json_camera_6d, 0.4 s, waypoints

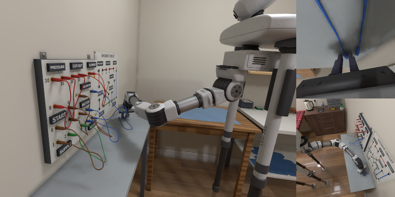R -178 132 1217, -28 65 71, -92 3 -40, 19. Base. Camera 1247, 6 -97 -24
{"arm": {"position": [-0.178, 0.132, 1.217], "rotation": [0.282, 0.763, -0.582, -0.917, 0.034, -0.398], "gripper": 0.019}, "base": [0.000, 0.000, 0.000]}

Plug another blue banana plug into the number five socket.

{"arm": {"position": [-0.178, 0.132, 1.217], "rotation": [0.288, 0.762, -0.580, -0.913, 0.036, -0.406], "gripper": 0.002}, "base": [0.000, 0.000, 0.000]}
